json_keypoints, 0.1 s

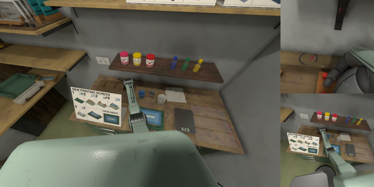R -76 785 64, -44 18 -88, 48 87 -7, 11, tips 19 35 149, 21 77 150, 8 52 89, -13 49 80. Base. Head 86 52. Camera 35 75 811, 4 62 -78, 100 -7 0
{"arm": {"points": [-23.7, 764.0, 170.1, -83.7, 771.8, 65.3, -68.7, 798.7, 63.3], "thumb": [19.3, 34.7, 148.5], "index": [21.0, 77.3, 149.6], "middle": [7.5, 52.0, 89.3], "ring": [-13.4, 48.6, 79.9]}, "base": [0.0, 0.0, 0.000], "head": [1.499, 0.900]}

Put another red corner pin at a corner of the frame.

{"arm": {"points": [-23.7, 764.1, 159.8, -83.7, 772.1, 55.1, -68.8, 799.0, 53.1], "thumb": [19.4, 33.9, 148.5], "index": [20.9, 77.1, 149.5], "middle": [7.4, 52.0, 89.4], "ring": [-13.4, 48.6, 79.2]}, "base": [0.0, 0.0, 0.001], "head": [1.497, 0.900]}
